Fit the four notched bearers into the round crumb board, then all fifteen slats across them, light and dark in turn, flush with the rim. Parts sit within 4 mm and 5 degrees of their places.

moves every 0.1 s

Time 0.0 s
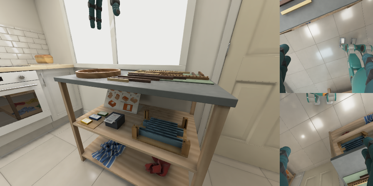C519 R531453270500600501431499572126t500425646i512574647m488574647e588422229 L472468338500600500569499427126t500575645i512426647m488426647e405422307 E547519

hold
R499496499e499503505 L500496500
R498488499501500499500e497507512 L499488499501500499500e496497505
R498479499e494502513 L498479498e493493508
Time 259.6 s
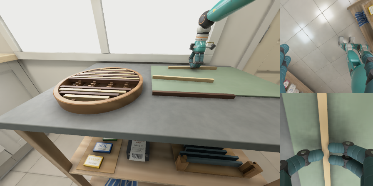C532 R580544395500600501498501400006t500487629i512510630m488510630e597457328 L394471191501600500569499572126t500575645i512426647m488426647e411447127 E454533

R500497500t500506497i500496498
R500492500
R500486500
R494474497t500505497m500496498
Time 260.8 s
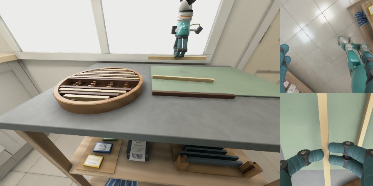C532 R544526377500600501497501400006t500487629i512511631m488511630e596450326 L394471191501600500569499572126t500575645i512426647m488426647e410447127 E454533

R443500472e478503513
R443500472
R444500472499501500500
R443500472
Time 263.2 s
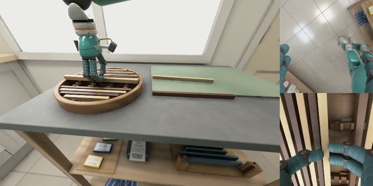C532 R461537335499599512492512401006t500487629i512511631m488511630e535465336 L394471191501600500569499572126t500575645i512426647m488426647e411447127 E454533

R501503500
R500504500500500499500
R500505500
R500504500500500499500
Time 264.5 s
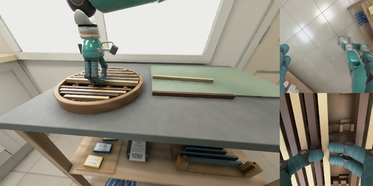C532 R461540335499600501492501400006t500487629i512511631m488511630e535468336 L394471191501600500569499572126t500575645i512426647m488426647e410447127 E454533

hold
Rt500503498i500498499m500498499
R500499500t500499500i500499500m500499500
R500497500t500498500i500502500m500502500
R500494500t500497500i500503500m500503500
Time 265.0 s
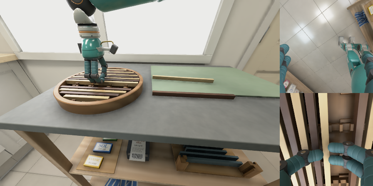C532 R461539335499600501492501400008t500486629i512511631m488511630e535468336 L394471191501600500569499572126t500575645i512426647m488426647e411447127 E454533

R502487500t500495500i500506500m500506500
R507479499
R524474496t500498500
R543474493
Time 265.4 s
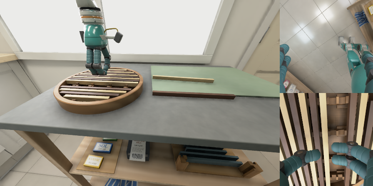C532 R466531334499600501492501400017t500482629i512516631m488516630e541463337 L394471191501600500569499572126t500575645i512426647m488426647e411447127 E454533

R557482491
R563493490e560484500
R565500490e561485495
R565501490
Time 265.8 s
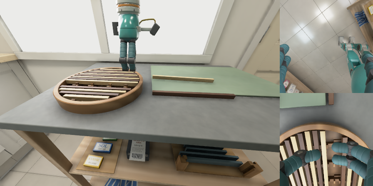C532 R495526330499600501492501400017t500482629i512516631m488516630e566455338 L394470191501600500569499572126t500575645i512426647m488426647e411447127 E454533

R564500490
R565500490
R564503490
R563507490
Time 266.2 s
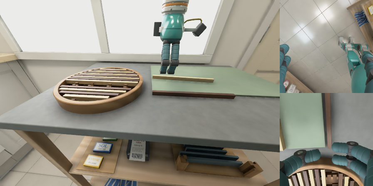C532 R523527326499600501493501400017t500482629i512516631m488517630e593449328 L394470191501600500569499572126t500575645i512426647m488426647e411446127 E454533

R561514491
R557519491
R542517493
R526513496
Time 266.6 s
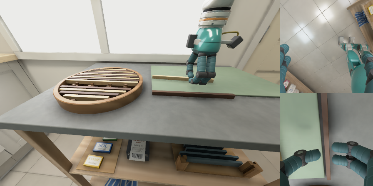C532 R545534323499600501493501400017t500482629i512516631m488517630e609441313 L394470191501600500569499572126t500575645i512426647m488426647e410447127 E454533

R513508499
R504503500
hold
hold
R500508500
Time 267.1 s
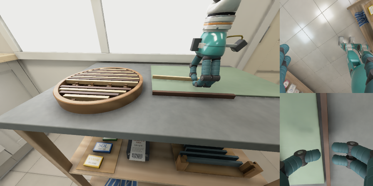C532 R547536323500600501493501400017t500482629i512516631m488517630e611440311 L394470191501600500569499572126t500575645i512426647m488426647e411447127 E454533

R500517500
R500521501
R499519501
R500514500
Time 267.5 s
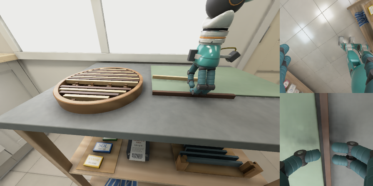C532 R547543323500600501493501400017t500482629i512516631m488517630e608443315 L394470191501600500569499572126t500575645i512426647m488426647e411447127 E454533

R500510499
R500505500
hold
hold
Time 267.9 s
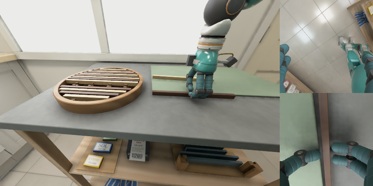C532 R547546323500600501493501400017t500482629i512516631m488517630e607444317 L394470191501600500569499572126t500575645i512426647m488426647e411447127 E454533

hold
Rt500506500i500495500m500495500
hold
Rt500506500i500495500m500495500
Rt500504500i500495500m500495500
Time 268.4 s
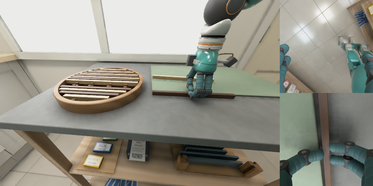C532 R547546323500600501493501400007t500488630i512512631m488512630e607444317 L394470191501600500569499572126t500575645i512426647m488426647e411447127 E454533

Rt500503500i500495500m500495500
Rt500499499i500499499m500499499
Rt500502497i500498497m500498498
Rt500504496i500497497m500497497
